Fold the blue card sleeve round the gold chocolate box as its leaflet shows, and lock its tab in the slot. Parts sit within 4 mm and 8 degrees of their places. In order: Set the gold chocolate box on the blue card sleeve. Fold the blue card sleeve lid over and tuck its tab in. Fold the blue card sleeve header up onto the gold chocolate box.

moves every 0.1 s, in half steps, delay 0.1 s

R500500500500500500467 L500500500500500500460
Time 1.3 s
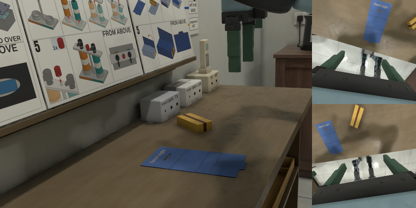C515 R564519487501600500543500590110e613477545 L539530420500600501543499590110e526490344

R492512504500506500500 L486510502504500498460
R478532512500514500500 L466526505512500494460
R462552517500518500500 L444544507516500492460
R450564521500520500500 L430554509516500492460
R445570525500520500500 L424558510516498490460
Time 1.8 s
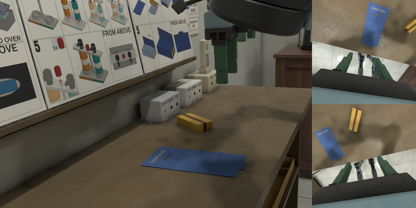C515 R558527490501600500552500585077e611480545 L530536421504599510543489590058e526495341

R445572527500520500500e478532498 L422560510518498490460
R447574527500520502500e480532498 L422560510518500492463
R447572525500520502500e476534493 L420558510518500494500
R447572525500520500500e474538491 L420558510518500492500
R445572527500520502500e474536489 L422558510518500492500
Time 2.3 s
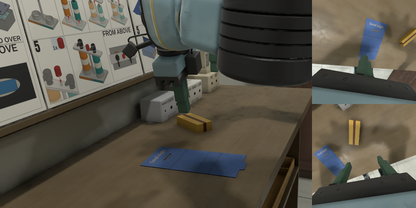C515 R543547497501600500568500573077e604490544 L508553424512596526541471587000e526508337

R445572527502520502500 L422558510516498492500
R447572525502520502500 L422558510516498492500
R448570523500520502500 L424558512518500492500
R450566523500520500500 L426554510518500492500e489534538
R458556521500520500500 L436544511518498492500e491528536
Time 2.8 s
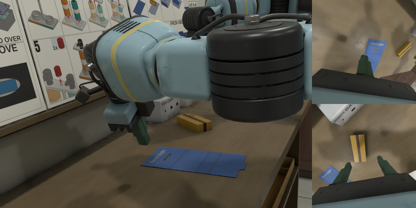C515 R528567504501600500581499559077e596501540 L486569426520589541537454581000e524518342

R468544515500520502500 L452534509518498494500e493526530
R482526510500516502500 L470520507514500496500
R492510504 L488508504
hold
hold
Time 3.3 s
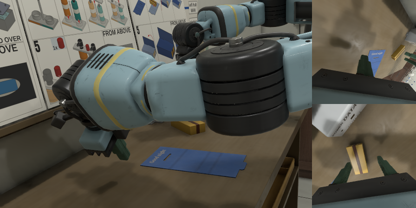C515 R522575507501600500588500548077e592507536 L477575428523583551535444575000e522524350

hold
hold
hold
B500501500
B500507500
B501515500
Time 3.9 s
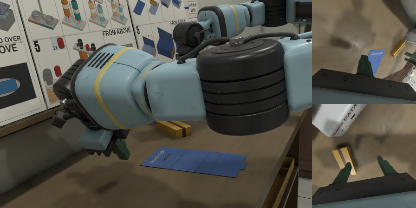C515 R522575506500600500588500548077e592507536 L477575428523583551535444575000e522524349

B502523500
B502528500
B502528500
B502525500
B501518500
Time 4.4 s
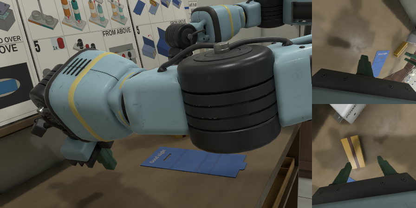C515 R515575494500600500588500548077e586507525 L470575416523583551535444575000e516524339

B500510500
hold
hold
hold
hold
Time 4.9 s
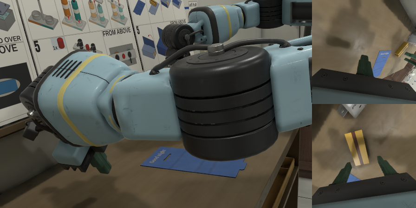C515 R514575491500600500588500548077e584507521 L468575413523583551535444575000e514524334

hold
hold
hold
R490514502
R480530504
R482544504500498500500
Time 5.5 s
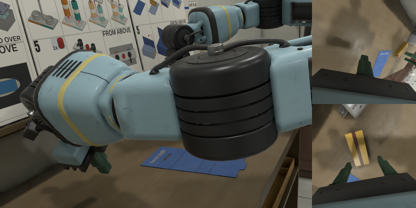C515 R513576491500600500588500548077e583508520 L468575413523583551535444575000e514524334

R488548502
R494544502
R498534500500500500469
R500520500
R500508500
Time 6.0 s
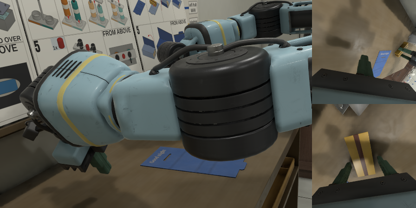C515 R510587492501600500587500549072e580515517 L468575413523583551535444575000e514524334

hold
hold
hold
hold
R500478498500514500500
R500456490500530500500
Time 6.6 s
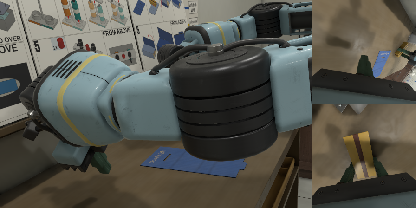C515 R510588492501600500588500548051e580516517 L468575413523583551535444575000e514524334

R501452464500536502500
R503464434500534500500
R504480418500534500500
R504494412500534500500
R504502410500534500500e475492457
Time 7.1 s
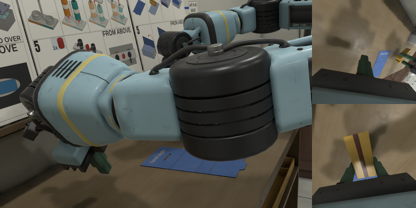C515 R511579477500600500599500516051e578510514 L468575413523583551535444575000e514524334

R504502410500534500500e475492453
R504502410498534500500e475494451
R504502412498536500500e477500452
R504502418500536500500
R504502424500534500500
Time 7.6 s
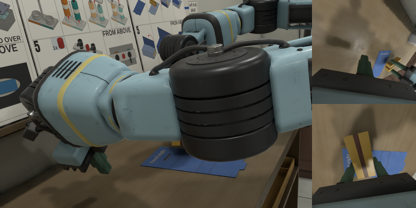C515 R512580453500600500599500483051e571509501 L468575413523583551535444575000e514524334

R503502438500534500500
R503502454500532500500
R501500476498520500500
hold
hold
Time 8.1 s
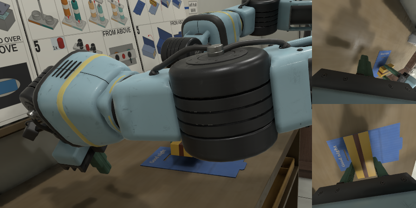C515 R512580440500600500591500459051e568509491 L468575413523583551535444575000e514524334

hold
R502522498502500500500
R504540494
R502536496
R500520498
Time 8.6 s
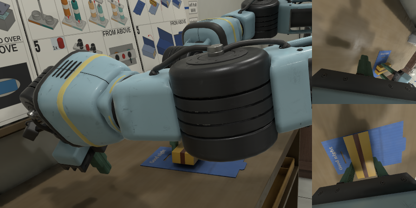C515 R513585439500600500591500459051e568512490 L468575413523583551535444575000e514524334

R500512500
R500506500500500500518
hold
hold
hold
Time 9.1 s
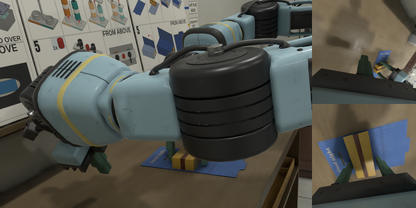C515 R513588439500600500591500459069e568513490 L468575413523583551535444575000e514524334

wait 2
R498462498492496506500
R500430496484490512500
R522448492482488512500
R540486489484482512460
R528500493494448512460
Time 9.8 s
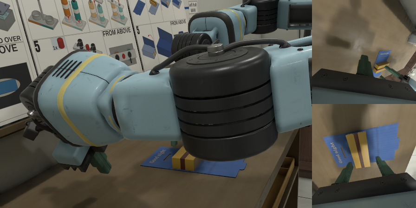C515 R516578438493599489594503466066e570509498 L468575413523583551535444575000e514524334

R510500498504412514460e506504514
R502502498508396514460e502504504
R500502500510394514470 L502500504
R500500502512392514500 L515504524
R504500500510398516500 L531508549
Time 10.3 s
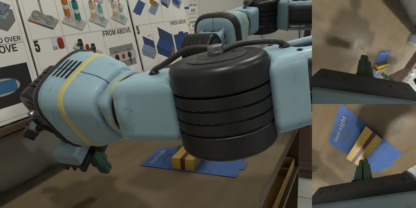C515 R518578437491599485586515549000e572510503 L469575413523583551535444575000e514524334

R534502491498434516500 L543508567
R564504483488470514500e529500555 L548510577
R578502482484484512500e533500557 L550510581e493502536
R580502480482488512500e535508555 L550510581e493500542
R580506480480490512500e535516551 L550510579e495504544
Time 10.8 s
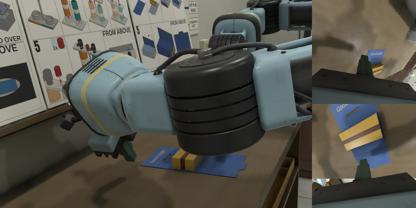C515 R532579434485596474553529580000e577511512 L481578433523583551535444575000e513526341

R578510482480488512500 L550512579e497506546
R560526485482488512500 L545520571e499510546
R540542489482488512500 L537526559e501512542
R520544494482488512500 L519532532
R506534500484488512500 L506532510
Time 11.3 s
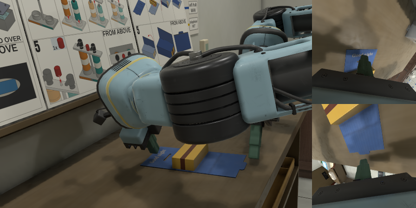C515 R549585430478587455540549577000e586519524 L493583452523583551535444575000e512528354

R500520500490494506500 L500520500
R498508500496498502500 L500506500
hold
hold
R488504504 L500508500
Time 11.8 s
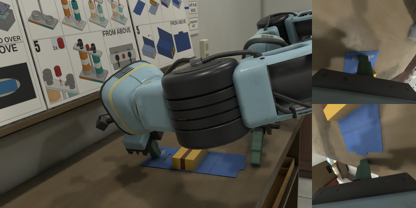C515 R549588430477582448534557575000e591524527 L493586452523583551535444575000e512530355

R478502506
R476500507
R488496504 L500508500
R496488502
R496478502
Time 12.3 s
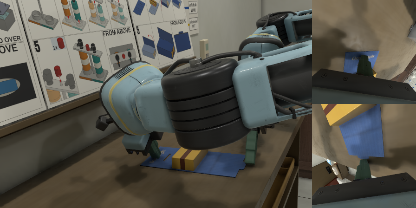C515 R546587431477583449534556576000e590524527 L493586453523583551535444575000e512530355

R492466504504500506500
R488458504508500516500
R482456508511500524500
R474458511513502530500
R468464515515502534500e498478500
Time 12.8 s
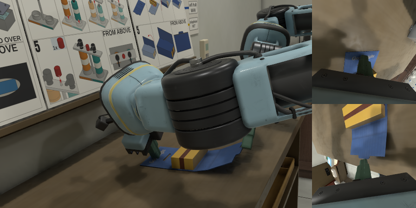C515 R544577432466582454526555579000e590518528 L493586453523583551535444575000e512530355

R464472517515500534500
R460480517515500534500
R456488519515502534500
R454506521513502528500
R456530521510500522500
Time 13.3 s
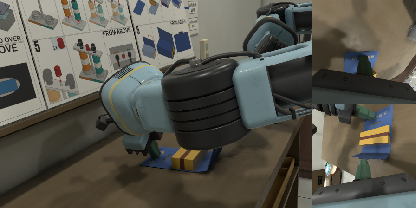C515 R534572436441573465510549586000e589516527 L493586453523583551535444575000e512530355

R476564511506500512500
R502584500e502562490
R514562494e502544492
R514524494
R506492496
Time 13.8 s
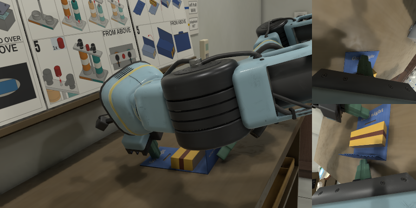C515 R531586438436570467506547588000e590528526 L493586453523583551535444575000e512530355

R500476500
R492470504
R484474508498500496500
R478482510494500484500
R476488511489500474500
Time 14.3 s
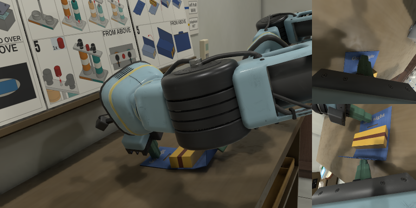C515 R530581438438571467508548588000e590525527 L493586453523583551535444575000e512530355

R476492511487500470500
R478496510485500468500e492452496
R482502510485500468500
R484508508485502468500
R482510510485502466500
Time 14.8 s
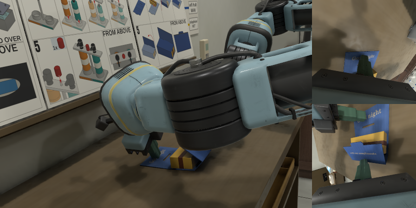C515 R525580440461581456523555581000e588513526 L493586453523583551535444575000e512530355

R478508512485500466500
R482508510485500468500
R490506506487500470500
R496506504492500480500
R498506502
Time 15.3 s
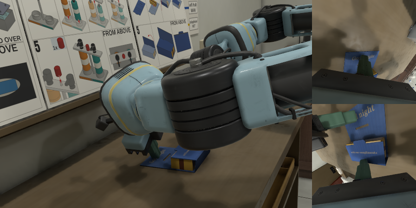C515 R521580442485582445539556573000e585518523 L493586453523583551535444575000e512530355

hold
hold
L498498502
R498506502 L490488506
L468488515
L452498521
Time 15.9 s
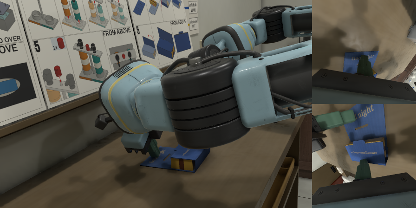C515 R521580442486582445540556573000e585518522 L492585453523583551535444575000e512530356

L464510517
L486516508
L502512498
L510504494
R500506500500500498500 L510504494
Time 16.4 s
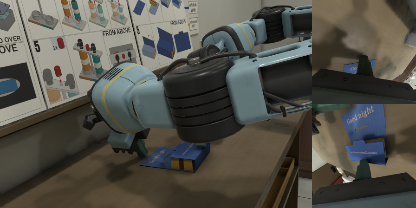C515 R521580442486582445540556573000e585518522 L485586456523583551535444575000e513531363

L508502496
L504498498
L502492500
L504482500
L506476498e496482492
